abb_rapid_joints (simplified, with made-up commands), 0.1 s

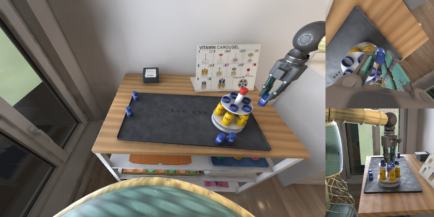R joints 136 52 50 108 115 81 93, 692 -303 1007, 0 0 -100, -75 -67 0, 23. Torso joints 520. Camera 128 22 1370, 67 20 -71, 29 -96 0
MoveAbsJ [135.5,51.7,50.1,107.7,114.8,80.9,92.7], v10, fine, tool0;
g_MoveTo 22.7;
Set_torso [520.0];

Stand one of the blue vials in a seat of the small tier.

MoveAbsJ [135.6,48.5,51.7,106.7,117.1,81.4,94.6], v300, fine, tool0;
g_MoveTo 14.2;
